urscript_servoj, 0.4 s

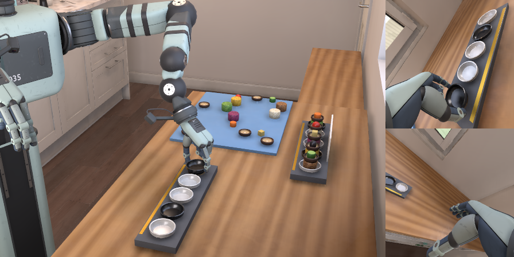R joints 151 43 51 109 64 -9 -28, 511 -235 285, 0 0 -100, 100 0 0, 81, tips 13 -10 103, 18 89 104, 3 90 105, -11 90 102. L joints 103 47 64 109 52 29 -34, 533 212 39, 0 0 -100, -100 0 0, 34, tips 13 -8 104, 13 -70 105, 5 -38 54, -8 -36 48. Torso joints 752. Base. Camera 1221 -558 639, -61 66 -43, 74 67 0
servoj([2.6323, 0.7508, 0.8926, 1.9055, 1.1125, -0.1607, -0.4819]) # right
rq_move(0) # right
set_thumb([0.013, -0.010, 0.103]) # right
set_index([0.018, 0.089, 0.104]) # right
set_middle([0.003, 0.090, 0.105]) # right
set_ring([-0.011, 0.090, 0.102]) # right
servoj([1.7959, 0.8258, 1.1233, 1.9088, 0.9088, 0.5025, -0.5922]) # left
rq_move(149) # left
set_thumb([0.013, -0.008, 0.104]) # left
set_index([0.013, -0.070, 0.105]) # left
set_middle([0.005, -0.038, 0.054]) # left
set_ring([-0.008, -0.036, 0.048]) # left
set_torso([0.752])
set_base([0.000, 0.000, 0.0000])

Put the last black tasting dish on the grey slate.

servoj([2.6308, 0.7523, 0.8919, 1.9085, 1.1113, -0.1576, -0.4806]) # right
servoj([1.7575, 0.8342, 1.1473, 1.9009, 0.9026, 0.5215, -0.6153]) # left
rq_move(197) # left
set_thumb([0.013, -0.015, 0.104]) # left
set_index([0.014, -0.062, 0.104]) # left
set_torso([0.754])
set_base([0.000, 0.000, -0.0001])
